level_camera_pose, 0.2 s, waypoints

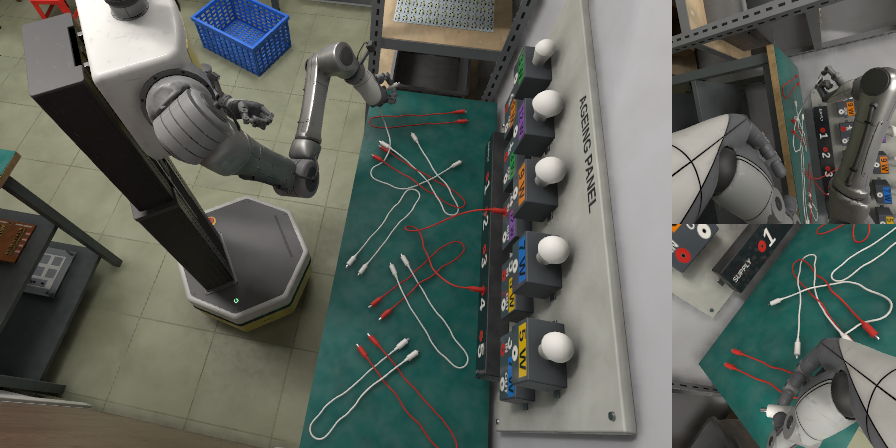R 151 942 932, 58 49 65, 34 58 -74, 0, tips 18 38 122, 20 61 124, 7 48 68, -12 46 60. L -253 990 844, 47 -27 -84, -84 -44 -33, 11, tips 16 -31 123, 18 -70 124, 7 -47 80, -11 -44 71. Base. Camera 1868, -2 90 45, 100 2 0
R538736483558549565534558426000t500500500i500500500m500500500r500500500 L437748461547473416416456467011t500500500i500500500m500500500r500500500 B500500500

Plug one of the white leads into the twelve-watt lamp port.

R530732480558545568531565431000t501513495i502487493m500499500 L437748461547473416416457467011t500501500
